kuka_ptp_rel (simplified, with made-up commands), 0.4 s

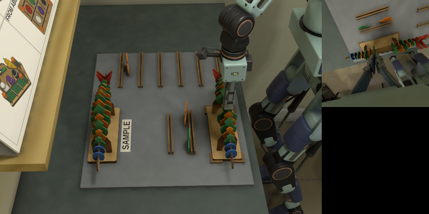R joints -52 27 -20 109 14 48 29, 395 271 183, -3 0 -100, -8 -100 0, 3. Torso joints 402. Base. Camera 672 1150 1097, -6 -69 -72, -99 10 -1

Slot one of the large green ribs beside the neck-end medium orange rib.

PTP_REL {A1 -0.24, A2 -0.24, A3 -0.19, A4 -0.21, A5 -0.38, A6 0.58, A7 0.42}
GRIP(17.9)
